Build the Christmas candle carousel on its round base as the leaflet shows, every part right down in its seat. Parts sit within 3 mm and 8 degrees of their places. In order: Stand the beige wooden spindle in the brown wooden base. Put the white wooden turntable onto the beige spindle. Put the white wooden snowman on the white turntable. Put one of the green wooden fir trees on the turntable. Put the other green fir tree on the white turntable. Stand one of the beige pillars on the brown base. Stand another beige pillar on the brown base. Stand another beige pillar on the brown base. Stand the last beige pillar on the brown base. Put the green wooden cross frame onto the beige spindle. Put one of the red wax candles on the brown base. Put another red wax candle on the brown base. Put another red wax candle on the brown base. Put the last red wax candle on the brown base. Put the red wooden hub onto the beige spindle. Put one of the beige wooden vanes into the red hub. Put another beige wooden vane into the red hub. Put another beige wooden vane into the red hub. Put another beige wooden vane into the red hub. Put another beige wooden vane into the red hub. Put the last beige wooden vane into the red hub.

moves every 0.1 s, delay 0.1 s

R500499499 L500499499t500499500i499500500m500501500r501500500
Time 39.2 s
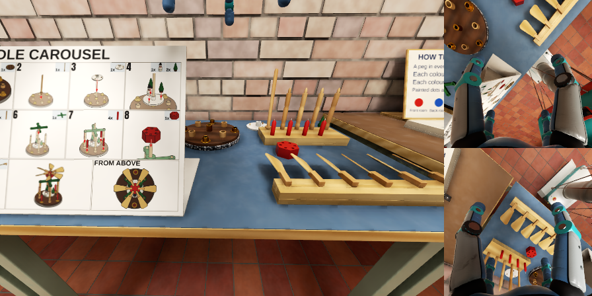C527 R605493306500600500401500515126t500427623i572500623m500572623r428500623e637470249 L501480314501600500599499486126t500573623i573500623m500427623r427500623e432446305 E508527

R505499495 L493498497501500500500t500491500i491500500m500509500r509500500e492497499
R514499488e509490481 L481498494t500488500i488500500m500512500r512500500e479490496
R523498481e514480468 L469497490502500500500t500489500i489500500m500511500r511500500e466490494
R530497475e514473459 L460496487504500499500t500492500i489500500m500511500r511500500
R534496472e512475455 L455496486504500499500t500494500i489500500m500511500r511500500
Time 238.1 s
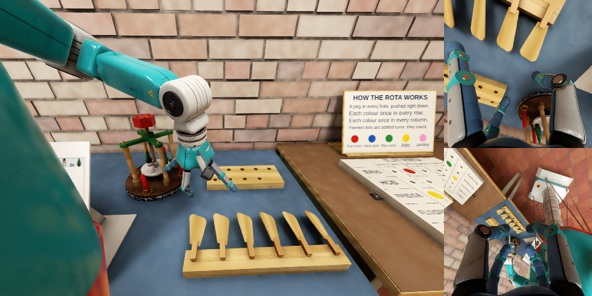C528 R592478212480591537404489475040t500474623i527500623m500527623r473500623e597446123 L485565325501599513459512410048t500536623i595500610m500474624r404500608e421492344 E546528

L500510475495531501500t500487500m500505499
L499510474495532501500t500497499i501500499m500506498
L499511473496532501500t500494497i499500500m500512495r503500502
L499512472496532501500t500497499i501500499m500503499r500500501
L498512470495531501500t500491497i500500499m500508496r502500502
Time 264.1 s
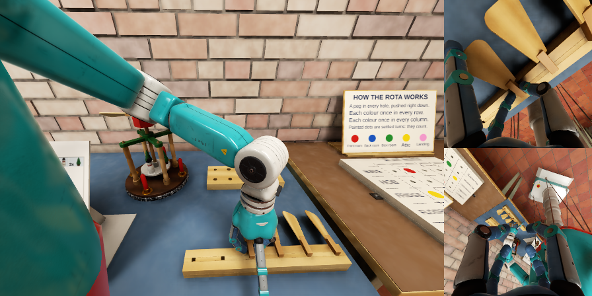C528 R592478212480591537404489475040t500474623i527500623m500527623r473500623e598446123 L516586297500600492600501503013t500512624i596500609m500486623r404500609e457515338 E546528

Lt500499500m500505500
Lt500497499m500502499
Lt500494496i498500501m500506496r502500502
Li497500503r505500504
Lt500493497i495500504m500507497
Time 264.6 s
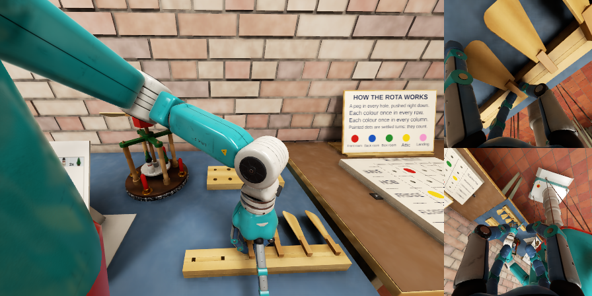C528 R592478212480591537404489475040t500474623i527500623m500527623r473500623e598446123 L516586297500600492600501504008t500510624i595500610m500489623r404500609e457515338 E546528

Li495500504r505500504
Lr505500504
Li495500503r505500504
L499497500
L499487500i496500503r502500501
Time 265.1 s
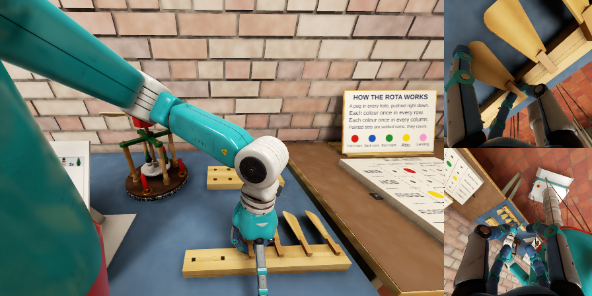C528 R592478212480591537404489475040t500474623i527500623m500527623r473500623e597446123 L516586297500600492600501504008t500510624i588500614m500489624r412500615e457515338 E546528

L499476501
L496466507
L492460514r501500500
L487459521501498500500
L483459525501496500500
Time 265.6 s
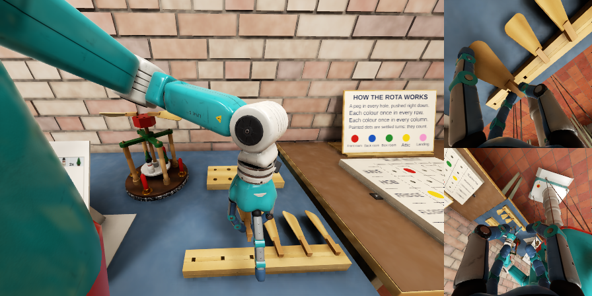C528 R592478212480591537404489475040t500474623i527500623m500527623r473500623e597446123 L514570301500600493600500504008t500510624i586500617m500489624r414500616e454507342 E546528

L480460527500495500500
L478462528501495501500
L476464528501495501500
L475464528501494500500
L473465526501493500500
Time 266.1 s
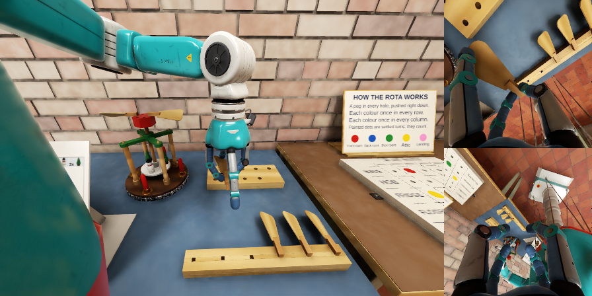C528 R592478212480591537404489475040t500474623i527500623m500527623r473500623e597446123 L502549317501600494599500514008t500510624i586500617m500489624r415500616e438490348 E546528

L471465525501493501500
L470466525501493501500
L468468524502493501500
L466470524502493501500
L465471524501493501500
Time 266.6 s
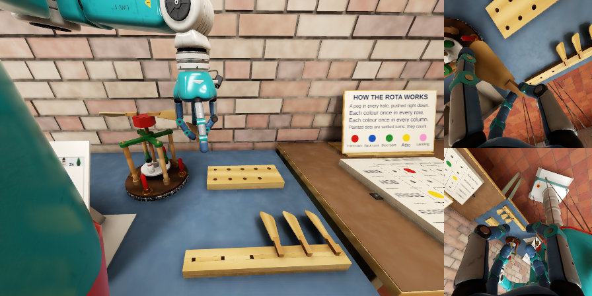C528 R592478212480591537404489475040t500474623i527500623m500527623r473500623e598446123 L485531331500600498596500527008t500510624i586500617m500489624r415500616e417470344 E546528

L463474524501492500500
L462477525501492500500
L461480527501493501500
L461484529501494501500
L461489531501494501500
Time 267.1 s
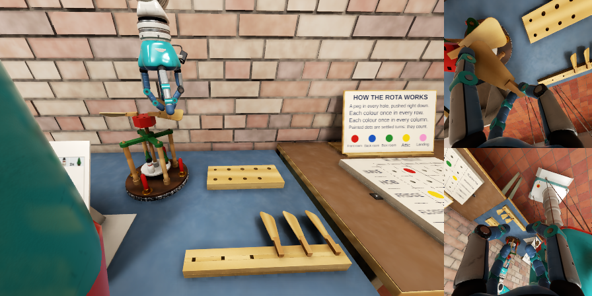C528 R592478212480591537404489475040t500474623i527500623m500527623r473500623e598446123 L464519345500600500592500540008t500510624i586500617m500489624r415500616e398451329 E546528

L460493532502494501500
L461498533502494500500e490489483
L462503534501495500500
L464507534501496500500
L468510532
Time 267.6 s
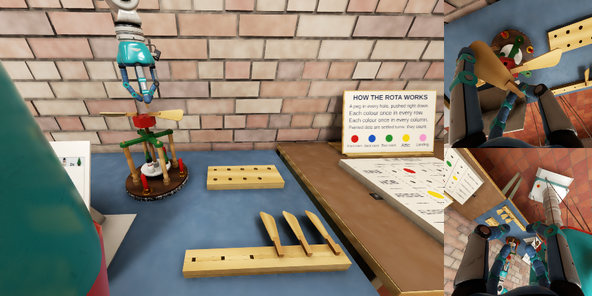C528 R592478212480591537404489475040t500474623i527500623m500527623r473500623e598446123 L443518363500600502587500549008t500510624i586500617m500489624r415500616e391443318 E546528

L477511523
L486511513
L494506506
L499502501
hold
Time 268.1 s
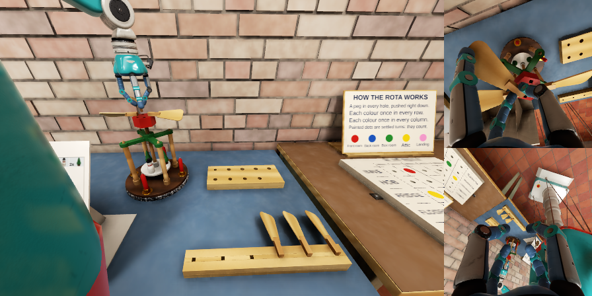C528 R592478212480591537404489475040t500474623i527500623m500527623r473500623e598446123 L434523373499600502586499550008t500510624i586500617m500489624r415500616e391444319 E546528

hold
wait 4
L500500500499500500500
L500501502497501501500
L500502502496501501500
L500502501
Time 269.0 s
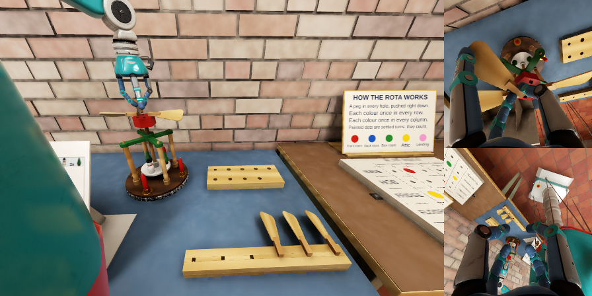C528 R592478212480591537404489475040t500474623i527500623m500527623r473500623e598446123 L434523373499600500587501550008t500510624i586500617m500489624r415500616e392445321 E546528

L499503500
L499504500
L500505500
L500505500
L499504500
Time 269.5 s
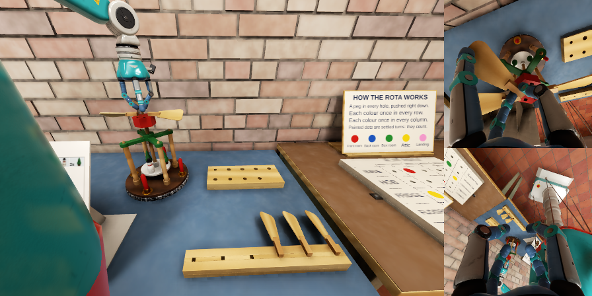C528 R592478212480591537404489475040t500474623i527500623m500527623r473500623e598446123 L434526373498600498587502549008t500510624i586500617m500489624r415500616e393446322 E546528

L499504500500501500500
L500504500
L500503500
hold
hold
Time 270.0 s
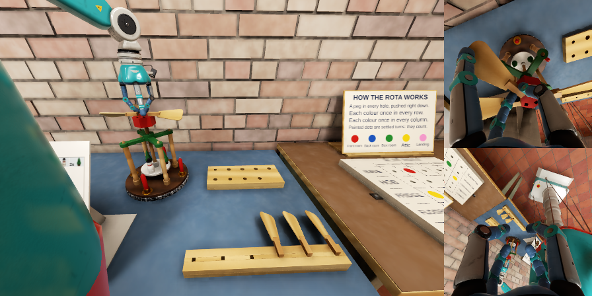C528 R592478212480591537404489475040t500474623i527500623m500527623r473500623e598446123 L434529373498600498587503549008t500510624i586500617m500489624r415500616e393447323 E546528

Lt500495498m500506497
L500498499t500498499m500502499
Lt500501500m500499500
Lt500502500m500498500
Lt500503500m500497500
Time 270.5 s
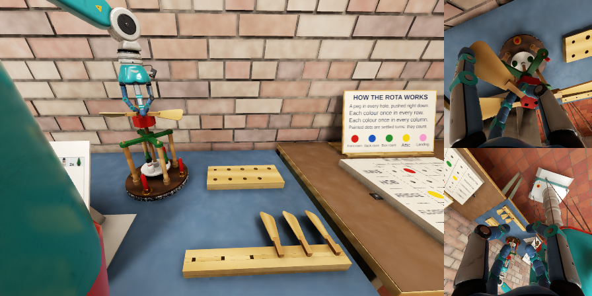C528 R592478212480591537404489475040t500474623i527500623m500527623r473500623e598446123 L434529373498600498587503549009t500511624i586500617m500488624r415500616e393447323 E546528

Lt500504500m500496500
Lt500507499i505500497m500494499r495500497
Li508500494m500496499r492500495
Lt500503499i508500494r491500494
Li506500495r494500495
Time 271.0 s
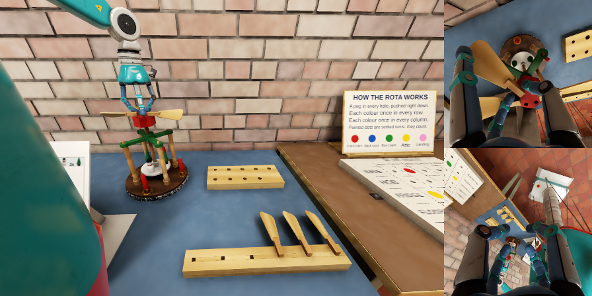C528 R592478212480591537404489475040t500474623i527500623m500527623r473500623e598446123 L434529373498600498587503549022t500518624i589500614m500482623r411500614e393447323 E546528

Lr497500497
Li502500498r499500499
Li502500498r497500497
Lr497500497
Li503500497r497500497
hold
L500497500
L500491500i502500498
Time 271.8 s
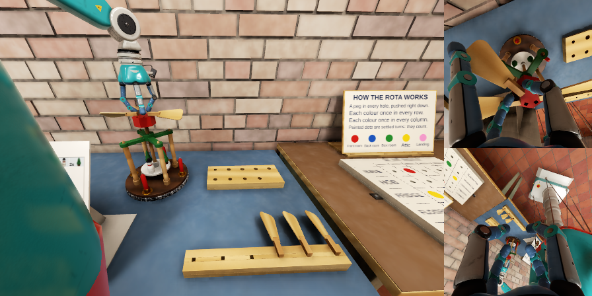C528 R592478212480591537404489475040t500474623i527500623m500527623r473500623e598446123 L434529373498600498587503549023t500518623i594500610m500481623r407500612e393447323 E546528

L503484498500502500500
L515484492500509500500
L527487486500516500500
L537491482499523499500
L543493479499528499500i502500498
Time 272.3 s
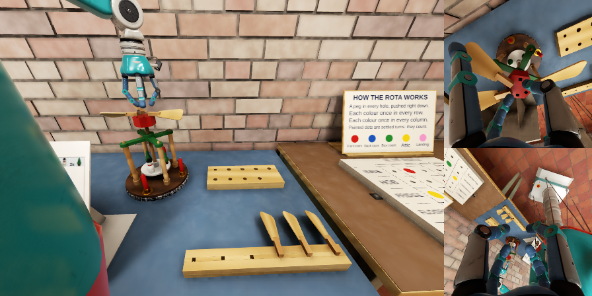C528 R592478212480591537404489475040t500474623i527500623m500527623r473500623e598446123 L441522370498600498593503537023t500518623i594500611m500481623r407500612e393446323 E546528

L543496477499531499500
L541498477499531499500
L537501477499531499500i502500498
L534504477499531499500
L532508477499531499500
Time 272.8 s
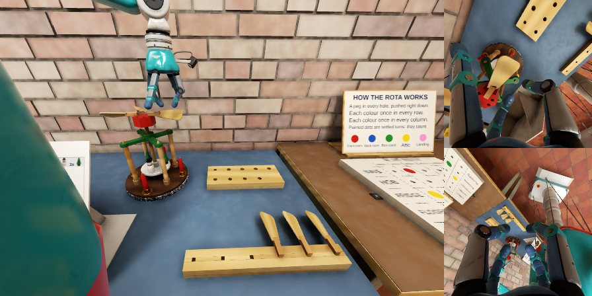C528 R592478212480591537404489475040t500474623i527500623m500527623r473500623e598446123 L463521358498600498598502480023t500518623i593500612m500481623r407500612e399454332 E546528

L529511477499531498500i502500498
L527512477499531498500
L525514476499531499500i502500498e519514514
L523516477499531499500i502500498e520515513
L523517478499531498500
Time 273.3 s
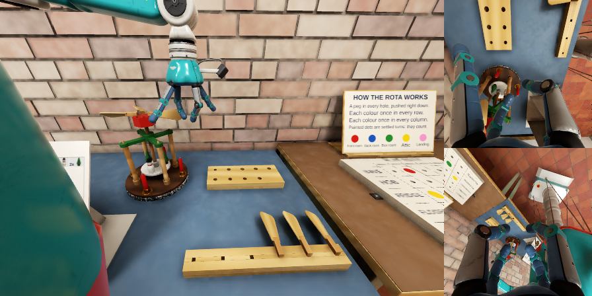C528 R592478212480591537404489475040t500474623i527500623m500527623r473500623e598446123 L480528345498600497570499428023t500518623i591500613m500481623r407500612e410463341 E546528

L522518478499531498500i503500497
L521518478499531498500
L521518478499532498500
L521519478499531498500
L521519479500531498500
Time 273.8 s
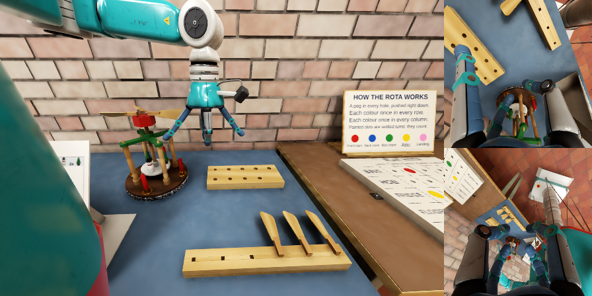C528 R592478212480591537404489475040t500474623i527500623m500527623r473500623e598446123 L492539333499600496516496401023t500518623i590500614m500481623r407500612e422475346 E546528

L521519479500531498500
L522519479499531498500
L522520479499531498500
L523521478500531498500
L523521478500531497500
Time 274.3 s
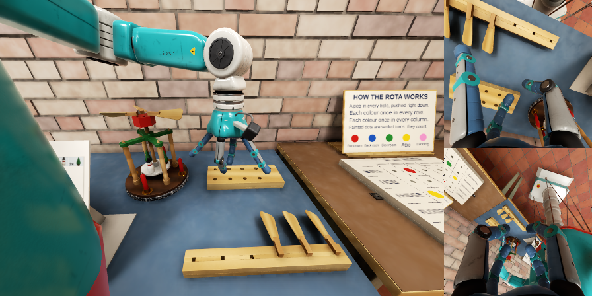C528 R592478212480591537404489475040t500474623i527500623m500527623r473500623e598446123 L504550322499600495457495410023t500518623i590500614m500481623r407500612e438487348 E546528

L524522477500531497500
L525523476499532498500
L526525476499531498500
L527527475500531497500
L528529474500531497500
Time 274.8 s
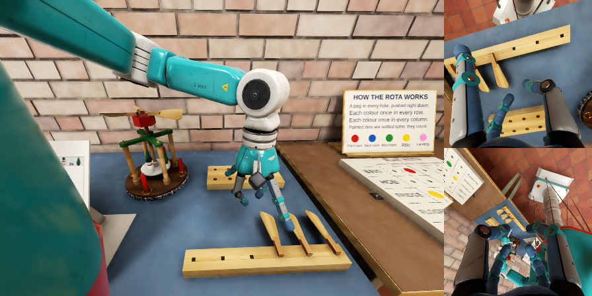C528 R592478212480591537404489475040t500474623i527500623m500527623r473500623e598446123 L518564309500600494413497450023t500518623i590500614m500481623r407500612e456498345 E546528

L527530475500528498500
L521527480500522498500
L513522487500515499500
L505513494500507499500
L501504498
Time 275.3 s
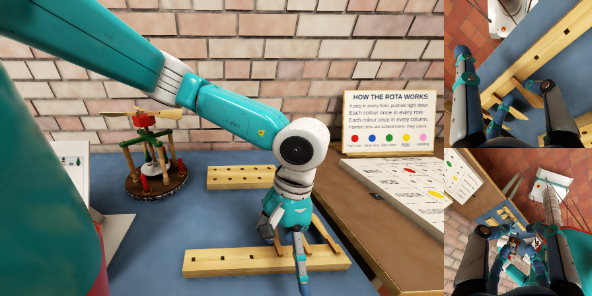C528 R592478212480591537404489475040t500474623i527500623m500527623r473500623e597446123 L531580298500600494400500494023t500518623i590500614m500481623r407500612e472507337 E546528

hold
L499499500
hold
hold
hold
L500508500
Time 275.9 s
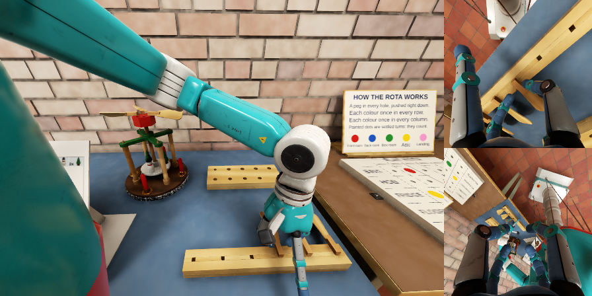C528 R592478212480591537404489475040t500474623i527500623m500527623r473500623e598446123 L531581297501600494400500496023t500518623i590500614m500481623r407500612e472507337 E546528

L500516500t500496500i506500494m500504500
L500512500t500495500
Lt500495500m500505500
Lt500495500m500505500
Lt500495500m500505500
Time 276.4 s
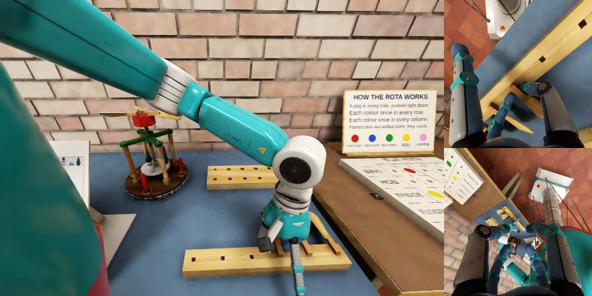C528 R592478212480591537404489475040t500474623i527500623m500527623r473500623e598446123 L531586298501600494400500496014t500513623i592500612m500485623r407500612e473510336 E546528

Lt500495500m500505500
Lt500498500m500502500
Lt500496498i503500497m500506497r497500498
Lt500496497i501500499r499500500
Lt500494497i499500500m500508496r501500501
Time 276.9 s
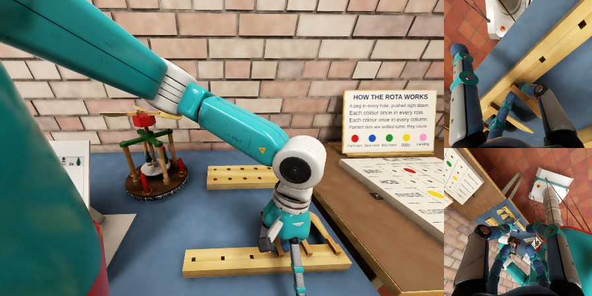C528 R592478212480591537404489475040t500474623i527500623m500527623r473500623e598446123 L531586298501600494400500496008t500510624i592500612m500488624r406500611e473510336 E546528

Lr503500502
hold
Li502500499r502500501
L499497500r504500503
L499488500r505500503
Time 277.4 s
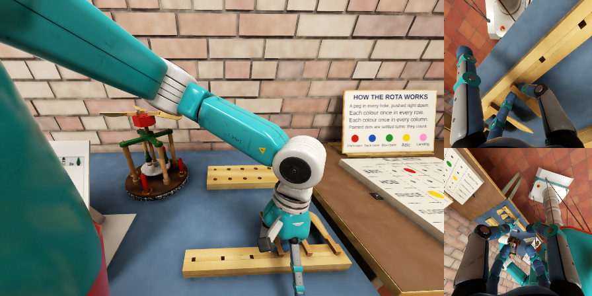C528 R592478212480591537404489475040t500474623i527500623m500527623r473500623e598446123 L531586298501600494400500496008t500510624i589500615m500488623r410500613e472510336 E546528

L499479501500499500500
L494475505500494500500
L488474512500486501500i499500501
L482470518500478501500
L477466522500471502500
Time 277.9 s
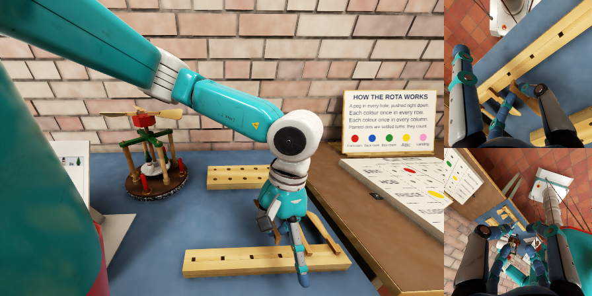C528 R592478212480591537404489475040t500474623i527500623m500527623r473500623e597446123 L528574301501600494402500481008t500510624i590500614m500488623r415500616e469504340 E546528

L475467523500468502500
L476469521500468502500
L477471519500468503500
L478472518499468503500
L478473518500468502500
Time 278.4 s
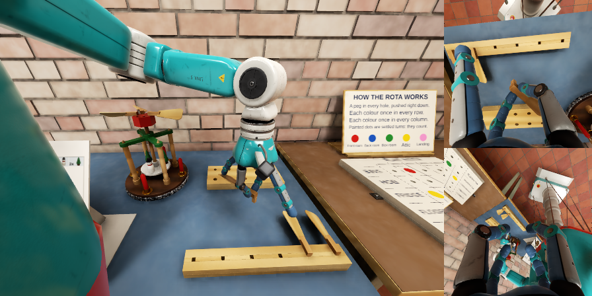C528 R592478212480591537404489475040t500474623i527500623m500527623r473500623e598446123 L515557313501600495430497428008t500510624i589500614m500488623r415500616e452495347 E546528

L478474516500468502500
L478475515500468502500
L478476515500468502500
L478477514500468502500
L478478513500468502500
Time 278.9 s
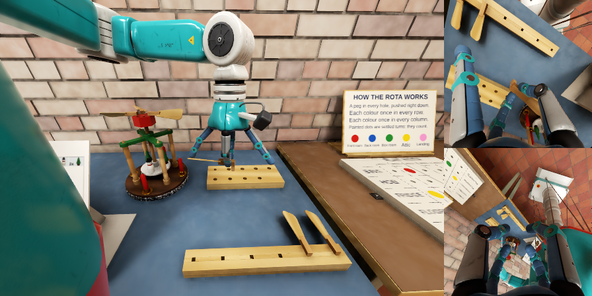C528 R592478212480591537404489475040t500474623i527500623m500527623r473500623e598446123 L503544322501600495485495401008t500510624i589500614m500488623r415500616e436485349 E546528

L477478513500468502500
L476479513500468502500
L475480513500468502500
L474481512500468502500
L474482513500468502500
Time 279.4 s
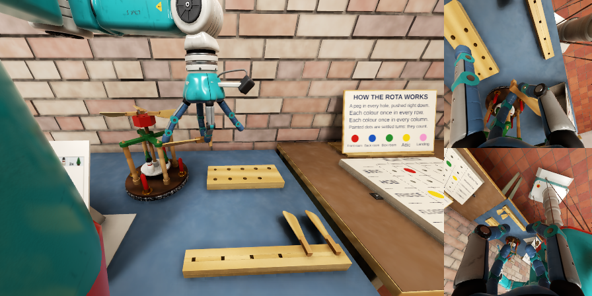C528 R592478212480591537404489475040t500474623i527500623m500527623r473500623e598446123 L490532330501600496545496411008t500510624i589500614m500488623r415500616e421473346 E546528

L473483514500469502500
L472485514500469502500
L472486515500468501500
L470488517500468501500
L469489518500468502500
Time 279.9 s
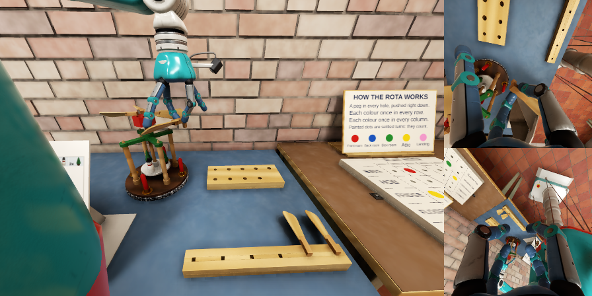C528 R592478212480591537404489475040t500474623i527500623m500527623r473500623e598446123 L475524338501600496588497453008t500510624i589500614m500488623r415500616e405460337 E546528

L468491519500468502500
L468493521500469501500
L466494524500469501500
L464495526500469501500
L462498528500469501500
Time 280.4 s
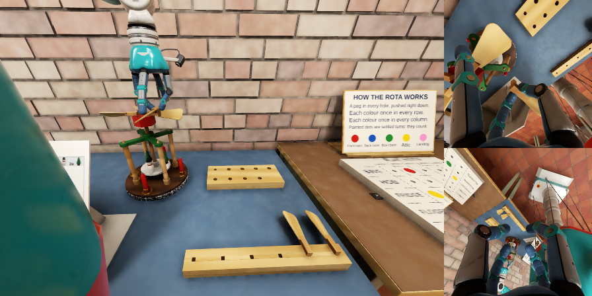C528 R592478212480591537404489475040t500474623i527500623m500527623r473500623e598446123 L456520350501600496599500513008t500510624i589500614m500488623r415500616e394446324 E546528

L463500528500471501500e493492487
L472504521500479501500
L482506513501488501500
L491505506
L498502502500499501500
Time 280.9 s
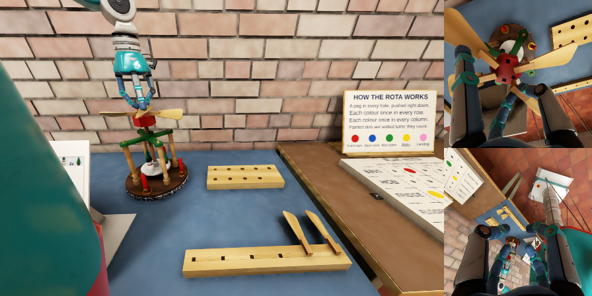C528 R592478212480591537404489475040t500474623i527500623m500527623r473500623e598446123 L441522361501600497586500550008t500510624i589500614m500488623r415500616e391442318 E546528

hold
hold
hold
hold
L500500499500500499500
L501501499
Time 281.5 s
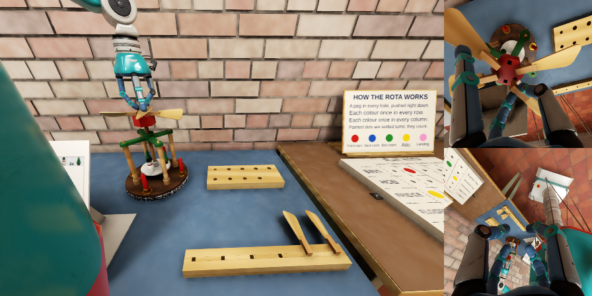C528 R592478212480591537404489475040t500474623i527500623m500527623r473500623e598446123 L441523361501600497586501550008t500510624i589500614m500488623r415500616e391442318 E546528

L501501499
L501501499
L500502499
L500504499
L500505499
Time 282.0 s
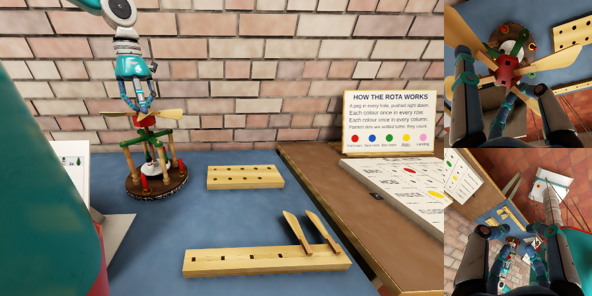C528 R592478212480591537404489475040t500474623i527500623m500527623r473500623e598446123 L442524361501600497586500550008t500510624i589500614m500488623r415500616e391442319 E546528

L500505499501500500500
L500504499
L500504499501500500500
L499504499
L499504499501500500500
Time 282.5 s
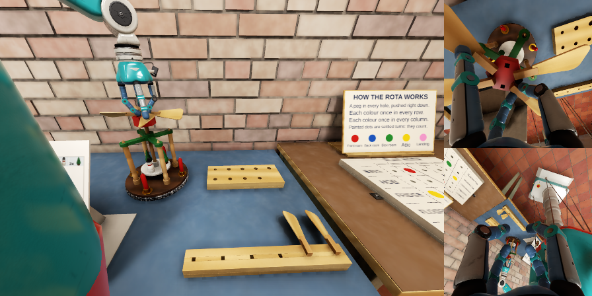C528 R592478212480591537404489475040t500474623i527500623m500527623r473500623e598446123 L442528360501600498586500550008t500510624i589500614m500488623r415500616e392443319 E546528

hold
L500500500
hold
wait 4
L499500500
hold
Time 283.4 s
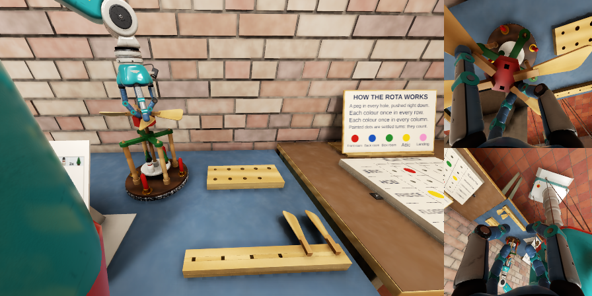C528 R592478212480591537404489475040t500474623i527500623m500527623r473500623e598446123 L442529360501600499586499550008t500510624i589500614m500488623r415500616e392443320 E546528

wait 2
L500499500t500497499i501500499m500504499
L500498500t500499500i501500500m500501500
Lt500502500m500499500
Lt500503499m500497499
Lt500504499m500496499
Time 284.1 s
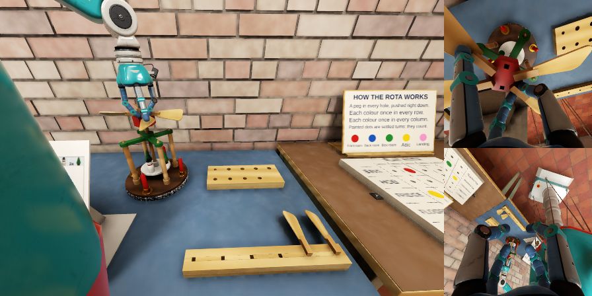C528 R592478212480591537404489475040t500474623i527500623m500527623r473500623e598446123 L442529361501600499586499550010t500511624i589500614m500487624r415500616e392443320 E546528

Lt500507500i502500499m500493500r497500498
Lt500506500i504500497m500496500r494500496
Li505500496r492500494
Lr492500495
Li503500497
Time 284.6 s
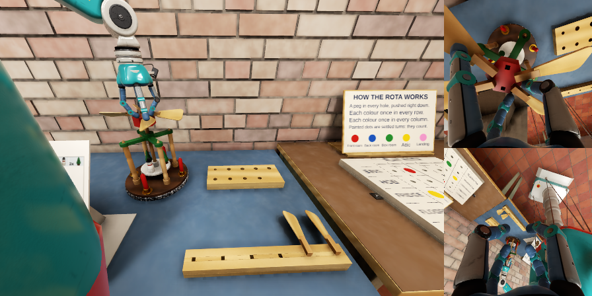C528 R592478212480591537404489475040t500474623i527500623m500527623r473500623e598446123 L442529361501600499586499550023t500518623i593500612m500482623r410500613e392443320 E546528

hold
Lr499500499
Lr499500499
hold
L500497500
L500490499
